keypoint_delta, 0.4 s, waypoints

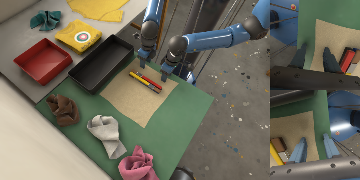R 65 691 537, -1 100 -1, 62 2 79, 43. L 173 691 449, -1 100 -2, -61 -2 -79, 44. Base. Camera 1503, 1 88 47, 100 -1 0

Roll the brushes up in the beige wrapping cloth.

R496504497507500507493500489 L498502496506500507494500493 B500500500
